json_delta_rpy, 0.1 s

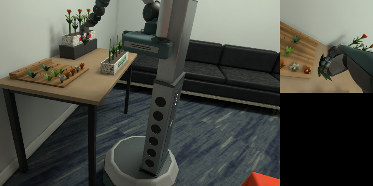R 570 -62 1000, 1 0 -100, 99 -15 1, 5, tips 15 35 124, 24 54 125, 6 57 125. Base. Camera -341 1052 1281, 34 -84 -43, -90 -42 11

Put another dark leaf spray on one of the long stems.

{"arm": {"position": {"x": -17.2, "y": -11.6, "z": 12.6}, "rotation": {"roll": 0.0, "pitch": 0.0, "yaw": -1.9}, "grip": 0.00}}
